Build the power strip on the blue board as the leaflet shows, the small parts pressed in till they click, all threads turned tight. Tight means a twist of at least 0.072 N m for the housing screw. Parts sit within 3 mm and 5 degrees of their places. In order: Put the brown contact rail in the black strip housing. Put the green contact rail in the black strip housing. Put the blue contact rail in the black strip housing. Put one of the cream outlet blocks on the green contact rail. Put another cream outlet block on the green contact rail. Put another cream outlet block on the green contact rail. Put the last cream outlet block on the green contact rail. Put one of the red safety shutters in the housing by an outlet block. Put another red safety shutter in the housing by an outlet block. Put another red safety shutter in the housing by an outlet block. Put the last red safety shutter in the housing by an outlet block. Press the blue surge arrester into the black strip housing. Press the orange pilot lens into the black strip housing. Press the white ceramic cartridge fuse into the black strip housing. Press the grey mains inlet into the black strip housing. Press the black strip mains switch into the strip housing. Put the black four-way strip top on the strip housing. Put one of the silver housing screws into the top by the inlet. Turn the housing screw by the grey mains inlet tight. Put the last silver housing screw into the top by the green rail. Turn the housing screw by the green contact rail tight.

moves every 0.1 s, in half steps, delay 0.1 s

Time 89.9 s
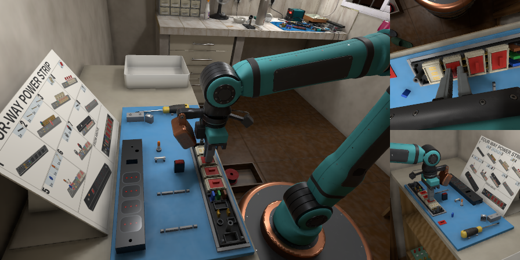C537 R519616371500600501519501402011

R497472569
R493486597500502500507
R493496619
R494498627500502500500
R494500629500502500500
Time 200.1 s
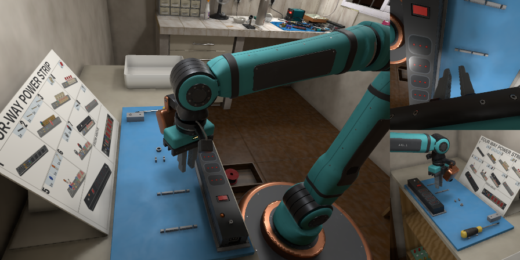C537 R502611356500600499423500436017

R432498595501392502500
R431498593501392502500
R432498595501392502500
R430498593500394502500
R432498594500394500500
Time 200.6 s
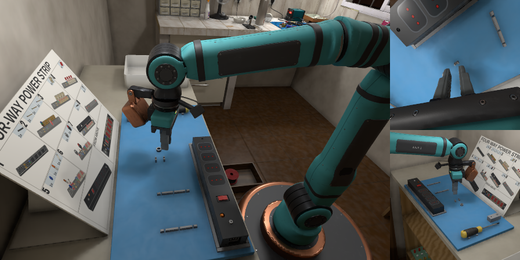C537 R487611376500600500492500400017

R433498593502394500500
R433498593502392500500
R434498592502392501500
R432498592500392500500
R431498591500392500500
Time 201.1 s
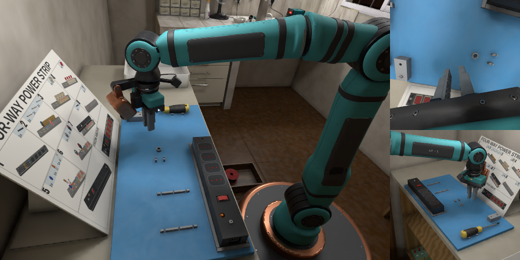C537 R472610396501600500565500424017

R431498592500394500500
R435498590501394502500
R437502585501400502500
R450512569500418502500
R463520551500442500500
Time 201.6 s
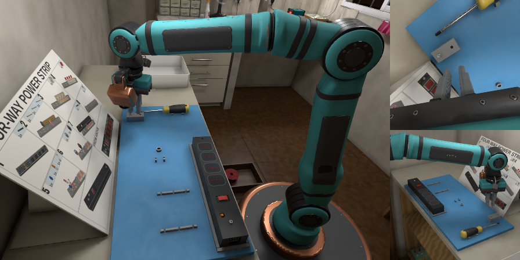C537 R457611415500600500600500493017

R481518527502466500500
hold
hold
hold
hold
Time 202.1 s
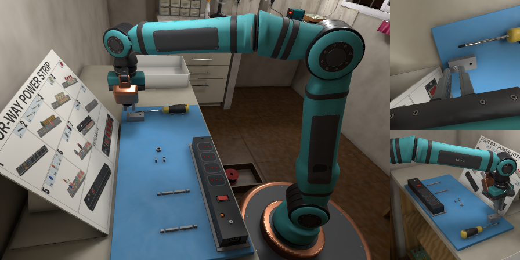C537 R452614422500600500598500520017

hold
hold
R503498496
hold
hold
R502496498
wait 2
R502508498
R502518498
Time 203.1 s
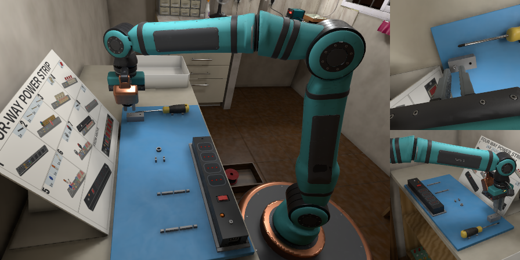C537 R453614422500600501598500520017

R502526498
R502526498
R502518498
hold
hold
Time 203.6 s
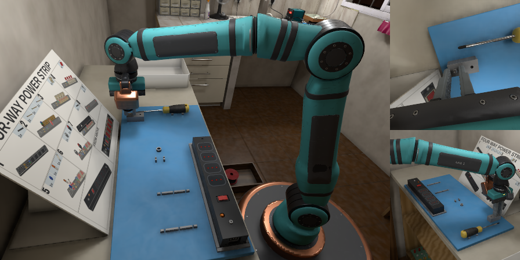C537 R453619422500600501598500520017

hold
R502498498498500500483
hold
hold
hold
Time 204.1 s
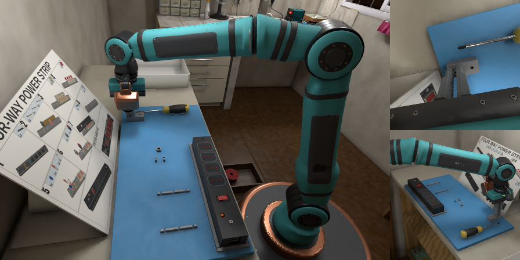C537 R453619422500600500598500520008

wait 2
R502488498
R502478498
R502460498
R507446497502498502500
R523442488502490502500
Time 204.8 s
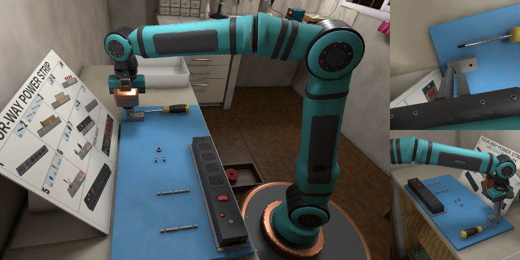C537 R453616422500600500598500520008

R546446477500478500500
R578464460500462500500
R603480446500450500500
R621490438500442500500
R626496435500440500500
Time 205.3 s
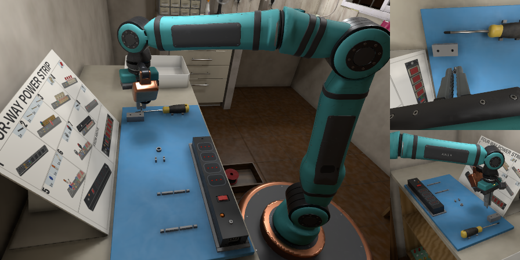C537 R466607415499600500591501542008

R628498436501438498500
R628498435499438497500
R629498433498438499500
R627498436499438499500
R626498438500440500500
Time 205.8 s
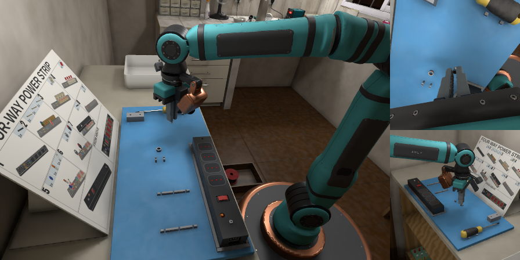C537 R493607401499600500562500578008

R618500442500442500500
R597508452499454498500
R568516465499468498500
R538514481499482498500
hold
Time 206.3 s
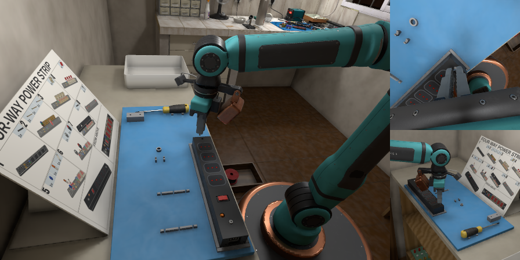C537 R514609390500600500531500595008

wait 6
R502498501
hold
hold
R502504501
R504508501
R504510501
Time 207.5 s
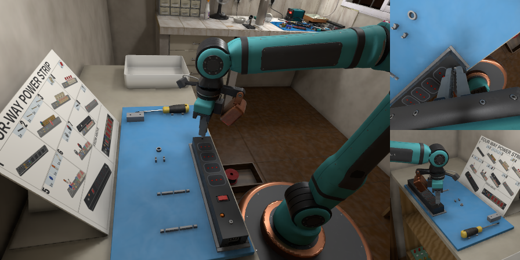C537 R515610390500600500529500596008

R504508501
R502510499
R502512499
R502514499
R502512501
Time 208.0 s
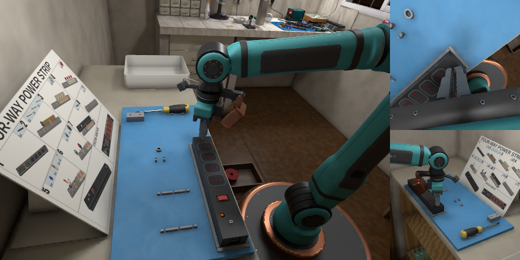C537 R516613390500600500529500596008

R502508501
R502506501
hold
hold
R500500500502546499500
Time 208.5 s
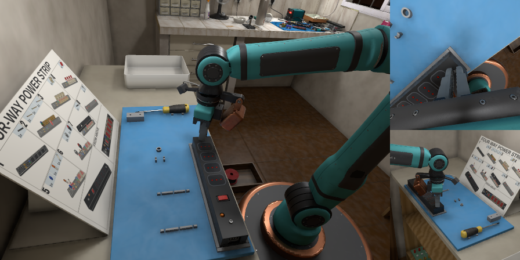C537 R516615390500600500529500596008

R500500500502592499500
R501502502500626500500
R501502502501636502500
R501502502501640502500
R502500501500642500500
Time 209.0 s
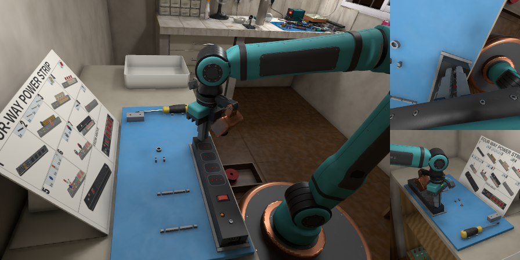C537 R516615390500600500579500561008

R502500501500642500500
R502500500500640500500
R502500502500640502500
R502500502500640502500
R503500501500642500500
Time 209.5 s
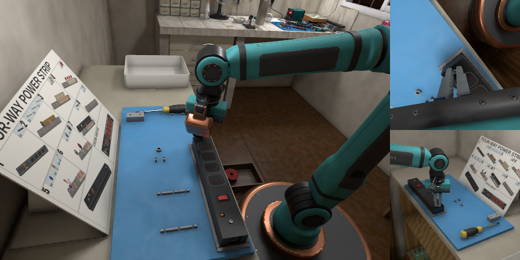C537 R516615390500600500593500463008

R503500501502642499500
R503500500501642499500
R504500500502640501500
R504500501502640501500
R504500501502640500500
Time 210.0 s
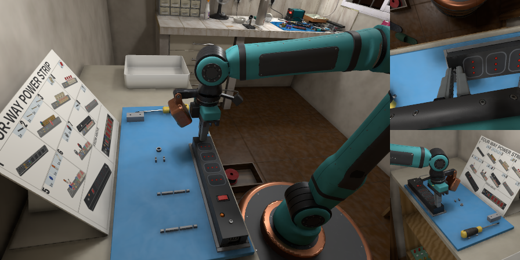C537 R515615390500600500515500401008

R504500500500642500500
R504500501500642500500
R504500500500642500500
R503500500500640497500
R503500500500640497500
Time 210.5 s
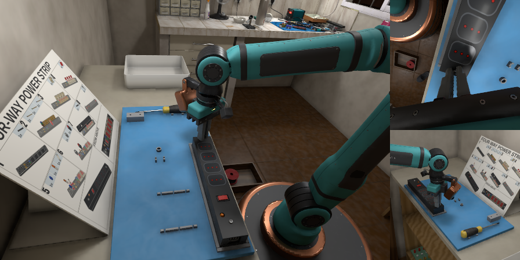C537 R516615390499600500422499437008

R503500499501640498500
R502500499500642500500
R502500500500640500500
R502500500500640500500
R502500499500640500500
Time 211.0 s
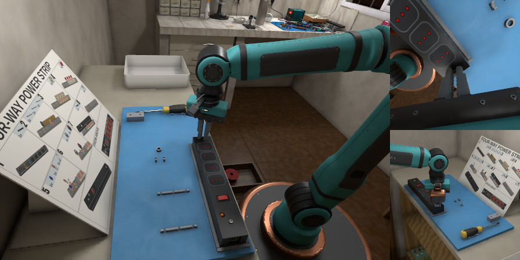C537 R516615390500600500407500536008

R502500499500640500500
R503500500500634500500
R503500499500594500500
R502500501498550499500
hold
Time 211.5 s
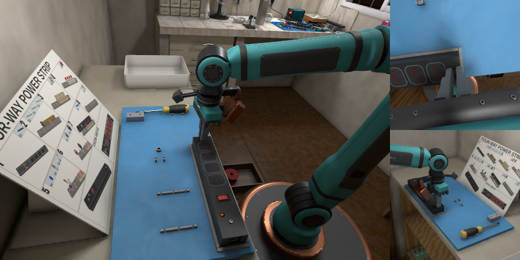C537 R516615390500600500477500597008

R502500500
hold
hold
R502500500500454500510
R502500500500406500506
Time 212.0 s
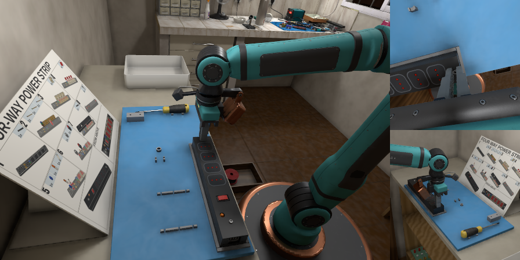C537 R516615390500600500483500599008

R502500500500372500500
R503498499500362500500
R503498499500360500500
R501498499500360500500
R502498499500360500500
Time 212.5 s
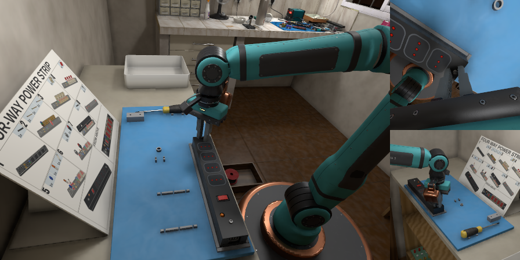C537 R516615390501600500411501545014

R502498499501360502500
R502498500500360502500
R502498500500360502500
R502498501500360500500
R502498501500360500500
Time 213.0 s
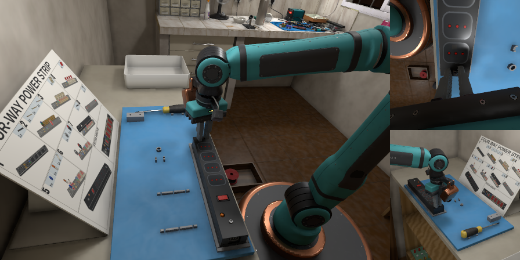C537 R516615390500600500416500446014

R502498501500360500500
R503498500500360500500
R503498501498360501500
R502496499498360501500
R502496500500360500500
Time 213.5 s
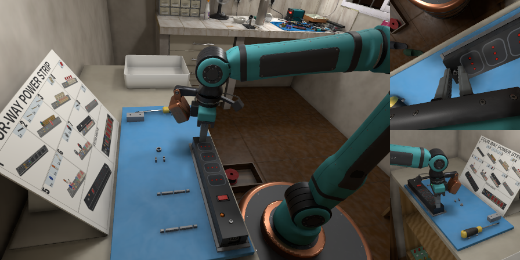C537 R516615390500600500505500400014

R502498500500360500500
R502498501500360500500
R502498501500360500500
R500498500500360500500
R502498499500360500500
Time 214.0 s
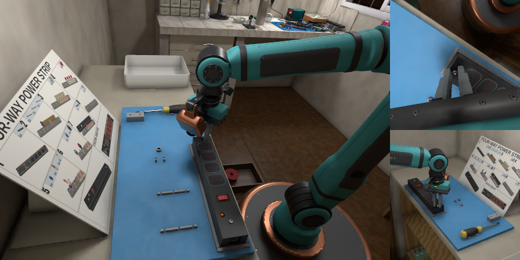C537 R516615390500600501589501454014

R502498499499360498500
R502498500500360498500
R502498500500360500500
R502498500500360500500
R502498501500360500500
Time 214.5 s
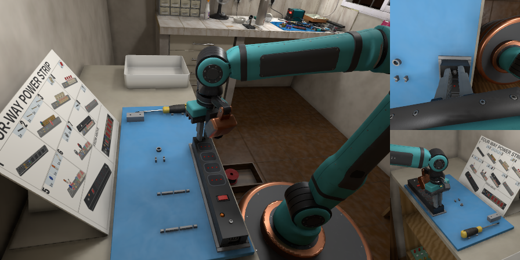C537 R516615390500600500585500553014

R502498501500368500500
R500498500500406500500
R502498499500450500500
hold
hold
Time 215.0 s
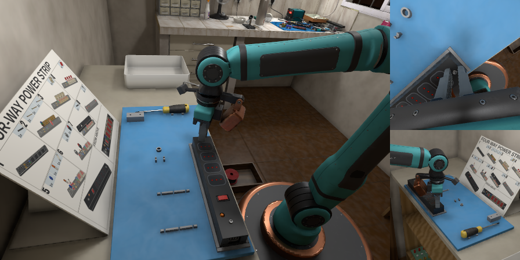C537 R516615390500600500528500596014

hold
hold
R502498499500548500486
R502498499500594500500
R503498501500628500500
R503498501500636500500
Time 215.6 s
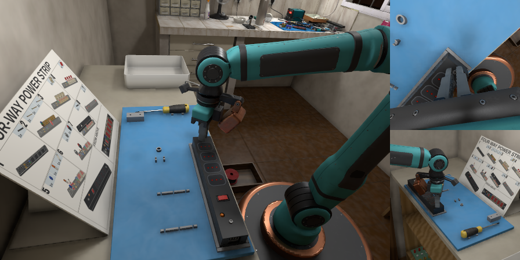C537 R516615390500600500548500588008

R501498502500640500500
R502498501500640500500
R502498501500640500500
R502498500500640500500
R502498502500640500500
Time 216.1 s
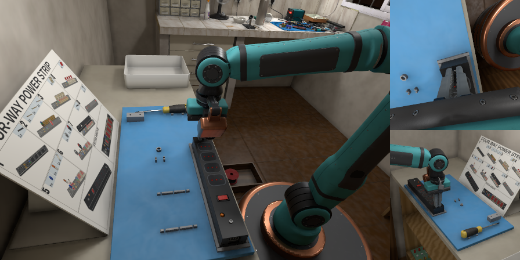C537 R516615390500600500600500504008

R502498502500640500500
R503498501500640500500
R503498501500640500500
R504498501500640500500
R504498500500640500500
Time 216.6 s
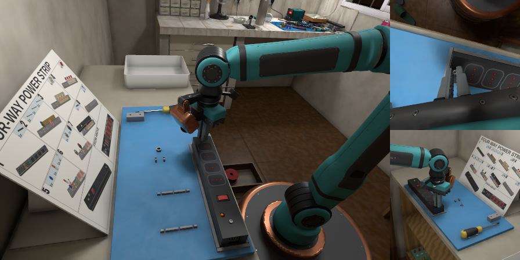C537 R515615390500600500554500416008

R504498501500640500500
R504498501500640498500
R504498500500640498500
R504498499499640498500
R504498500500640500500
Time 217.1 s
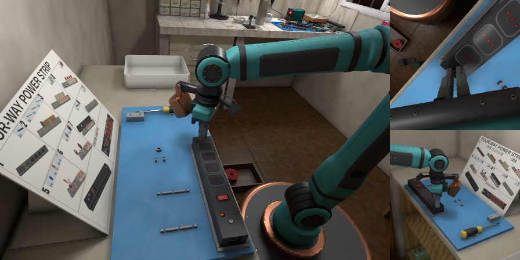C537 R515615390500600500454500411008

R504498499500640500500
R503498500501640498500
R503498499499640497500
R502498499501640498500
R502498498500640500500
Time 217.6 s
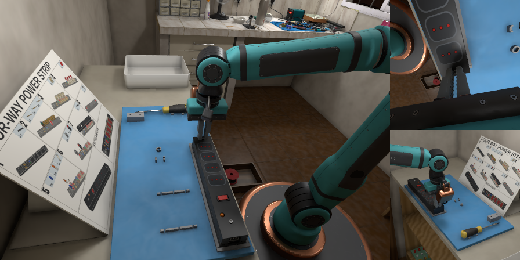C537 R516615390500600500400500495008

R502498500500640500500
R502498499500640500500
R502498499500640500500
R501498499500632500500
R503498499500594500500
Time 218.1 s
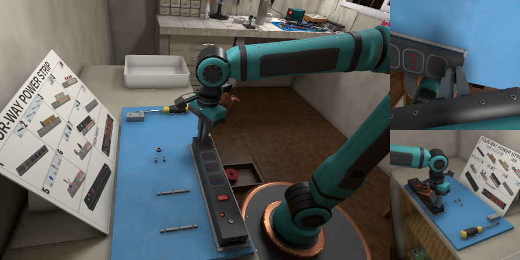C537 R516615390500600500445500584008

R502498501500550500500
hold
hold
hold
hold
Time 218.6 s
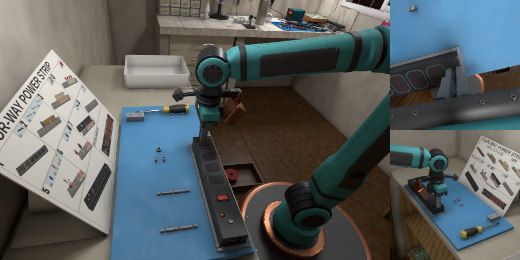C537 R516615390500600500484500599008

R502498500500454500510
R502498500500408500506
R502498500500372500500
R503498499500362500500
R501498498500360500500
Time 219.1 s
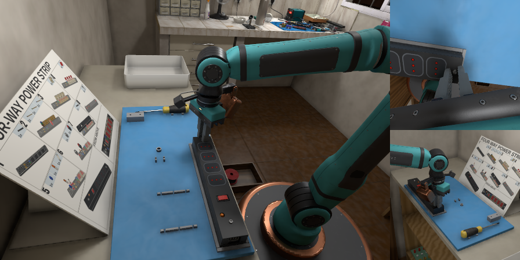C537 R516615390500600500437500577014

R501498499500360500500
R502498499500360500500
R503498501500360500500
R502498502500360500500
R502498500500360500500
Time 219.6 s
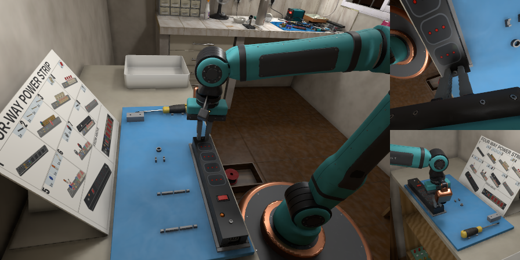C537 R516615390501600500401501484014

R502498501499360502500
R503498499499360502500
R503498500499360502500
R503498500500360500500
R500498500500360500500
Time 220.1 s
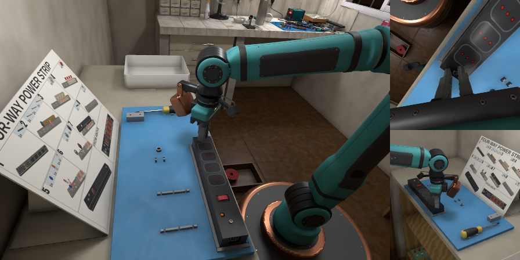C537 R516615390500600500464500407014

R502498499500360500500
R502498500500360500500
R502498500500360500500
R502498501500360500500
R502498501498360499500
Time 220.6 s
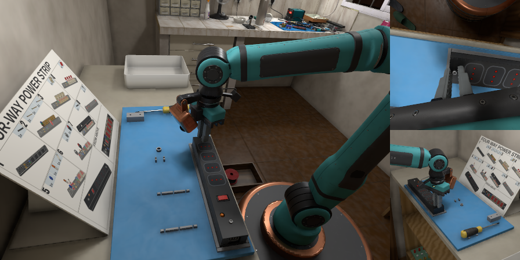C537 R516615390500600501562501422014

R501498501499360499500
R500498500500360500500
R502498499500360500500
R502498500500360500500
R502498500500360500500
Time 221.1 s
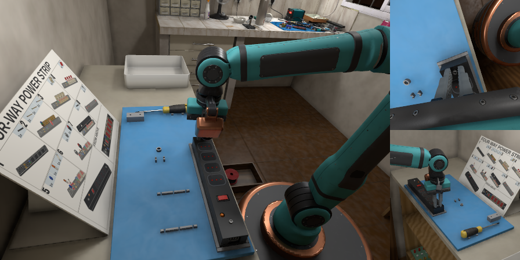C537 R516615390500600500599500514014

R502498500500360500500
R502498501500360500500
R503498500500368500500
R502498499500406500500
hold
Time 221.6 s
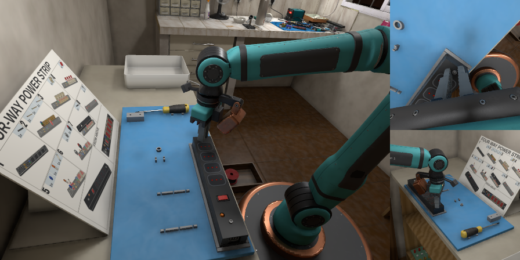C537 R516615390500600500540500592014

hold
hold
hold
R502498501500546500486
R502498501500592500500
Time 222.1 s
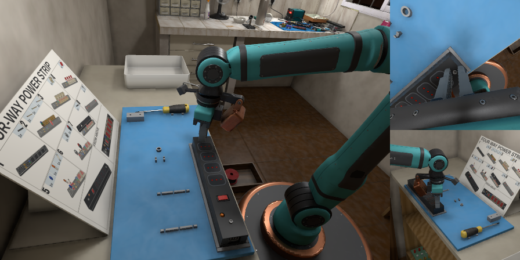C537 R516615390500600500529500596014

R503498501500626500500
R503498501500638500500
R503498500500640500500
R502498501500642500500
R502498501500642500500
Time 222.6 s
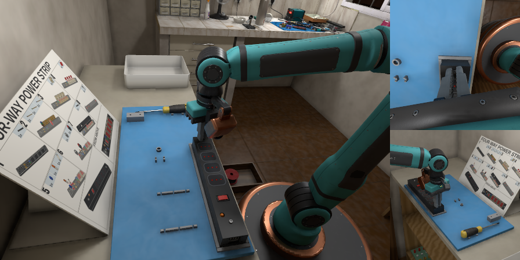C537 R516615390500600500594500535008

R502498501500642500500
R502498500500640500500
R502498502500640500500
R503498501500640500500
R503498501500640500500
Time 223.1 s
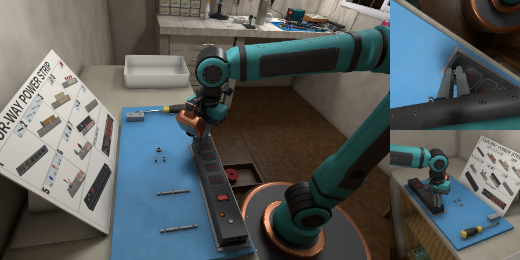C537 R515615390500600500577500436008

R504498501500640500500
R504498500500640500500
R504498500500640500500
R504498501500642498500
R504498500500642498500
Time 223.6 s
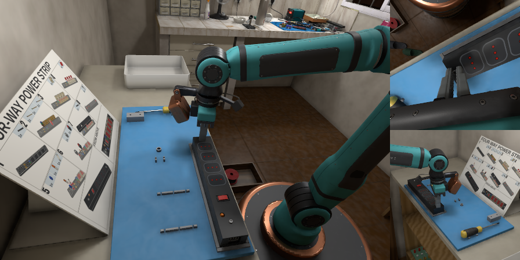C537 R515615390500600500484500401008

R504498499499640498500
R504498500500640500500
R504498499500640500500
R503498500500640500500
R503498499501640498500
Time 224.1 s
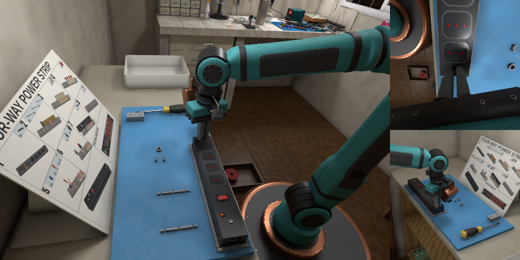C537 R516615390499600500407499464008

R502498499501640498500
R502498498500640498500
R502498500500640500500
R502498499500640500500
R502498499500640500500
